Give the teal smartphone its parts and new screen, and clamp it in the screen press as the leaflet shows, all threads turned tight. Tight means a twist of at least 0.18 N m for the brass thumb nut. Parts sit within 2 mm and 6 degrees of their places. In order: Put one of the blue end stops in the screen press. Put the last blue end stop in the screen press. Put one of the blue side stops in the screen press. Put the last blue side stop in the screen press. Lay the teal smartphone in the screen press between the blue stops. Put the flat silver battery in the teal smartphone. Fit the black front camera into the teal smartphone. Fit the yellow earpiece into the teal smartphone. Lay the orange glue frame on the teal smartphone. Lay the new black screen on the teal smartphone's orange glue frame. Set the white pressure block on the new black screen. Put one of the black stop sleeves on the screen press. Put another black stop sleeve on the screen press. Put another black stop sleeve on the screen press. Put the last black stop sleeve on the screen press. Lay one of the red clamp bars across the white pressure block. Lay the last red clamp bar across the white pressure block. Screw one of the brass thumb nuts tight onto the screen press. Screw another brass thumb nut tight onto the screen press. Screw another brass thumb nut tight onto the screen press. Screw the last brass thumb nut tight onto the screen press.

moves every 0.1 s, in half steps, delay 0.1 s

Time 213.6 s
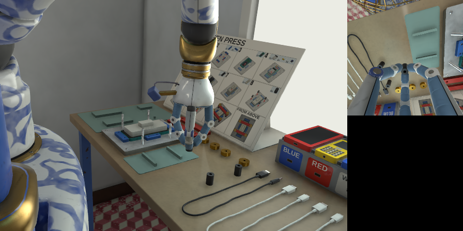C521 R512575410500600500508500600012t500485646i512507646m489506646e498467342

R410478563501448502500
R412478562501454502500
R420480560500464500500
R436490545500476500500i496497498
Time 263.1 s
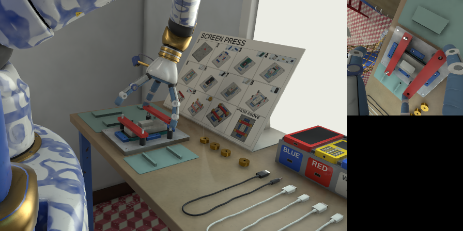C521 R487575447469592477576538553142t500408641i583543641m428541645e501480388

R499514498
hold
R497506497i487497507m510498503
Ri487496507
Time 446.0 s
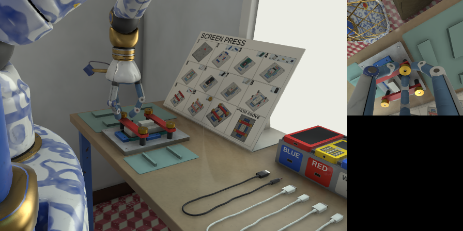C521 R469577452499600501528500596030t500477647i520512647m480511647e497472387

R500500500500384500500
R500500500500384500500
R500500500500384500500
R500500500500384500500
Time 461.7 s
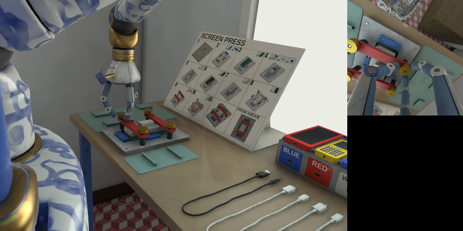C521 R469578452500600500436500577031t500477646i520512646m480511646e502481385

R500500500500384500500
R498500501500384500500
R498500501500386500500
R498500501500386500500e500500500
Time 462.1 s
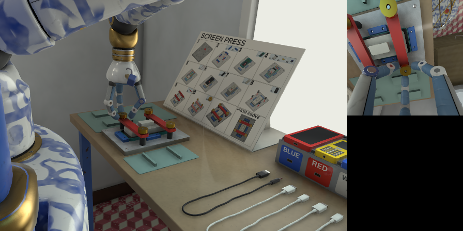C521 R469578452500600499400500502031t500477646i520512646m480511646e506487385

R500500500500386500500
R500500500500386500500
R500500500500386500500e498494499
R500498500500386500500
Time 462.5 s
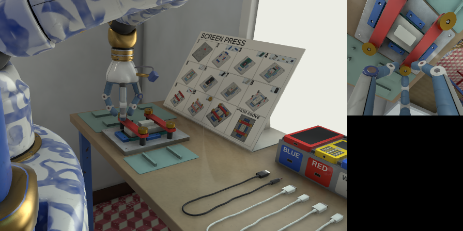C521 R469578452501600499432500426031t500477646i520512646m480511646e507489385

R498498501500390500500
R500500500501418502500
R500500500501450502500
R502500499500476500500
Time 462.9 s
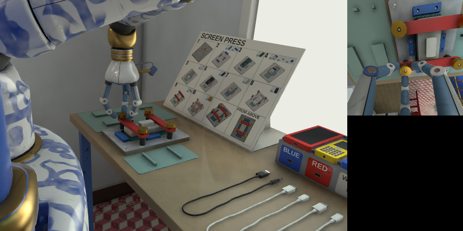C521 R469578452500600500501500400031t500477646i520512646m480511646e507490384

hold
R500500500
hold
Rt500502500i498499500m501499500
Rt500504500i496498500m503498500
R500500500500504500500
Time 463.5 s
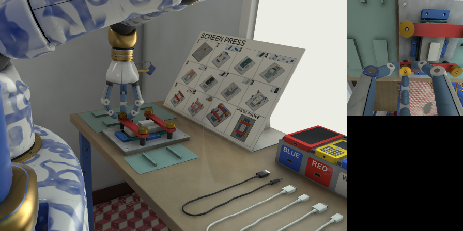C521 R469578452500600500512500401030t500477646i520512646m480511646e507491384

R500500500500508500500t500504500i496498500m503498500
R500500500500516500500t500504500i496497500m504498500
R500500500500536500500t500499500i496497500m499501500
R500500500500558500500t500502499i495497498m504498498
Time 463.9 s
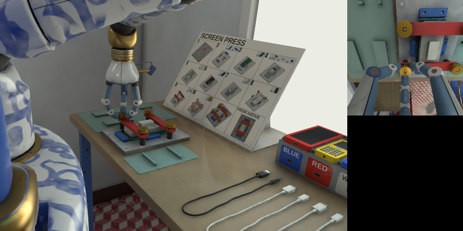C521 R469578452500600500506500400023t500482646i517510647m483510647e507490384

R500500500500582500500t500507497i490496495m509494496
R498500501500600500500t500511495i487495492m513491493
R498498501499610498500t500511495i485495492m513490493
R498498501500612500500i484495492m514490492
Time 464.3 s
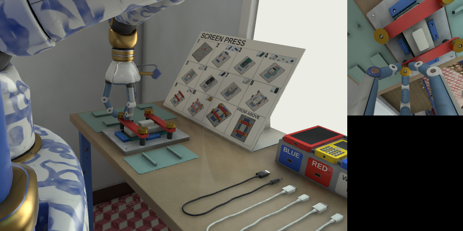C521 R469578452500600500450500413020t500483646i516507646m484510646e505486385

R498498501500612500500
R498498501500612500500i483496492m513490492
R498498501500612500500m513489492e485476507
R498498501500610500500
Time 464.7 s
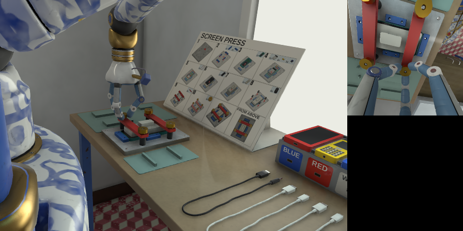C521 R469578452500600499402500478019t500483646i516507646m484510646e502480386

R499498502500610500500
R499498502500612500500
R499498502500612500500t500511495i483497492
R499498502500612500500
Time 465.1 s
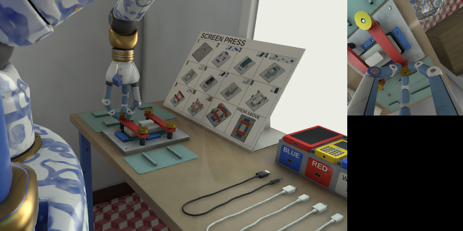C521 R469578451499600499418500557019t500483646i515507646m484509646e498474387

R499498502500612500500
R501498502502612499500
R501498502502610499500
R501498502500612500500i483498492
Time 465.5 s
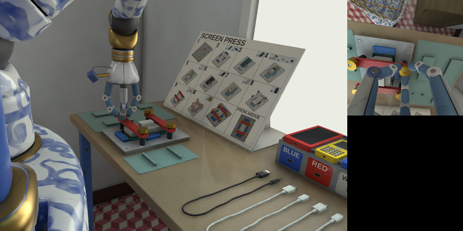C521 R469578452499600500487500599019t500483646i515507646m484509646e492467389

R501500502500612500500
R501498502500606500500
R500498500500580500500
R500498500500552500500
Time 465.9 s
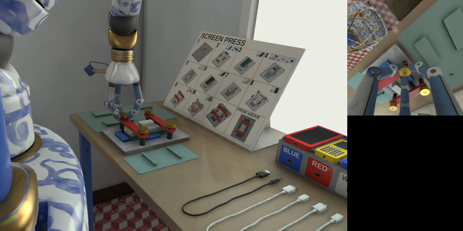C521 R469578452500600501563500578019t500483646i514508646m483509646e485462392

R502498499500526500500t500509496i487499494m512491493
Rt500507497i489501496m510492495
Ri488500495m511491494
Rt500509496i486499494m512491493
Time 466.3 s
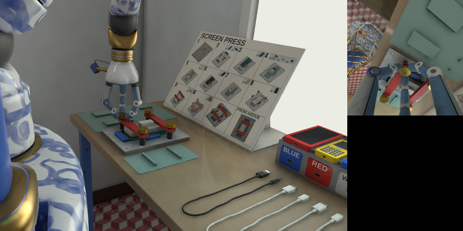C521 R469578452500600501580500560020t500483646i515508646m483509646e483460392

R500500500500502500500t500513493i481496490m517488489
R500500500500514500500t500522487i471490481m528482480e503502497
R502498499500530500500t500526484i467487475m532480474e505502496
R502498499500548500500i467487475
R502498499500564500500e499498498
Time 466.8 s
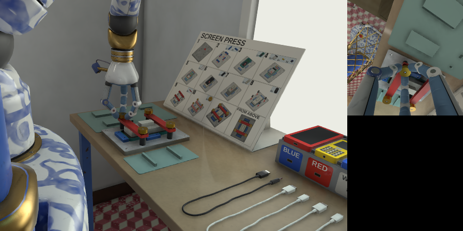C521 R469578452500600501586500551018t500484645i514507645m483509646e483461392

R502498499500584500500m532479474e503502495
R502498499500596500500t500522487i469490479m530480477e499498498
R500498500500580500500t500523485i467490477m530479475e501498498
R499498498500556500500t500524484i465490475m531477473e501500498
